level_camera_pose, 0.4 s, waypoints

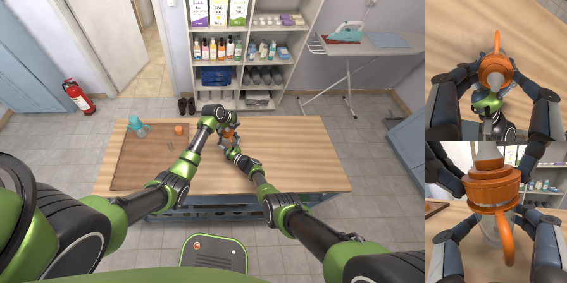R 81 841 573, -20 6 98, 97 -10 21, 51, tips 0 -34 145, 12 33 146, -12 34 146. L 78 776 561, 5 98 18, 93 -11 34, 52, tips 0 35 145, 12 -34 147, -12 -34 146. Base. Camera 907, 0 84 54, 100 0 0
R520710393480506598597490521051t500500500i500500500m500500500 L520694390505598518593489534052t500500500i500500500m500500500 B500500500

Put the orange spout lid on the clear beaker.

R520710393479506598597490521036t500524494i500480495m500479495 L520695390505598519594502466038t500478495i500519496m500520495
